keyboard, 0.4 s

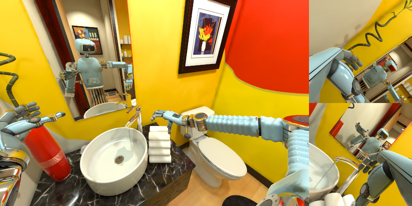R 41 420 512, -28 93 22, -75 -36 55, 108, tips 16 22 127, 25 155 127, 6 155 127, -12 156 122, -28 155 103. L -358 177 287, 33 -7 94, 94 4 -33, 108, tips 16 -23 126, 25 -155 127, 7 -155 127, -11 -156 122, -28 -156 103. Camera 705, 0 46 89, 100 0 0

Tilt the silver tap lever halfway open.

R> d12 r10 w1 x1
